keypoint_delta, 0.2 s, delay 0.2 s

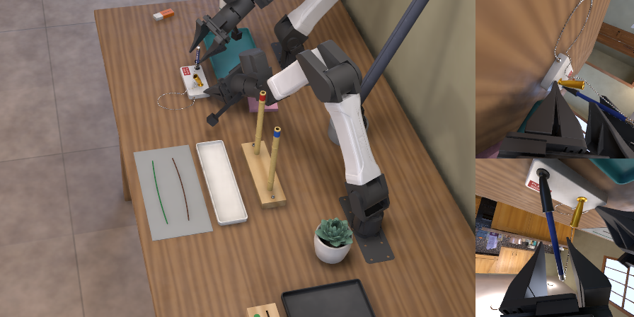R -35 1298 1597, -68 56 -47, 72 37 -59, 36. L -6 1371 1536, -58 50 64, -45 -85 25, 0. Camera 1396, 4 73 69, 100 -5 0

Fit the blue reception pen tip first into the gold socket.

R500500500513508489487494510 L500500500500500500500500500
